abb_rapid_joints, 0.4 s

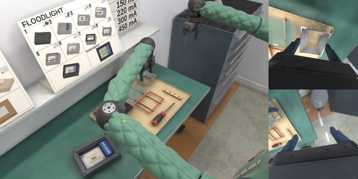R joints 106 59 -85 98 -79 107 -139, 759 -411 235, 0 0 -100, 0 -100 0, 110. L joints 93 8 -86 73 91 -94 77, 861 -161 53, 0 0 -100, 20 -98 0, 87. Torso joints 455. Camera 150 557 863, 56 -48 -68, -67 -75 -2
T_ROB_R: MoveAbsJ [106.4,59.3,-85.0,98.1,-79.1,107.4,-139.2], vmax, fine, tool0;
T_ROB_R: g_MoveTo 110.0;
T_ROB_L: MoveAbsJ [92.6,7.9,-86.4,73.2,91.1,-94.2,76.9], vmax, fine, tool0;
T_ROB_L: g_MoveTo 87.3;
Set_torso [454.7];

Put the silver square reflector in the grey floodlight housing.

T_ROB_L: MoveAbsJ [92.7,7.9,-86.3,73.1,91.2,-94.4,76.8], vmax, fine, tool0;
T_ROB_L: g_MoveTo 84.9;
